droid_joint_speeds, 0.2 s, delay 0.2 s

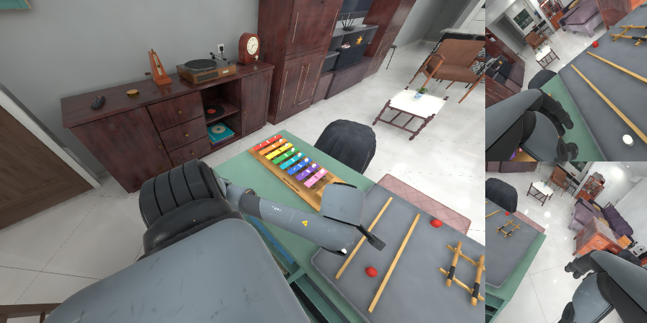R joints -31 69 75 126 94 -99 12, 336 -502 365, 0 0 -100, 100 0 0, 96, tips 17 -13 122, 29 106 123, 6 107 125, -18 107 121. L joints 12 36 -41 136 2 -101 64, 452 130 86, 0 0 -100, -98 -20 0, 20, tips 16 -28 123, 25 -65 125, 6 -65 124, -13 -40 67. Torso joints 599. Base. Head 62 46. Camera 88 71 575, 33 61 -72, 88 -47 0

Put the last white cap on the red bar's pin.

[-0.01, -0.01, -0.01, 0.02, -0.01, 0.01, 0.00, 0.00, 0.000, 0.000, 0.000, 0.000, 0.000, 0.000, 0.000, 0.000, 0.000, 0.000, 0.000, 0.000, 0.09, -0.18, -0.38, -0.25, -0.22, -0.04, 0.34, 0.79, 0.000, 0.000, 0.000, 0.000, 0.000, 0.000, 0.000, 0.000, 0.000, 0.000, 0.000, 0.000, 0.007, 0.000, 0.000, 0.00, 0.00, 0.00]
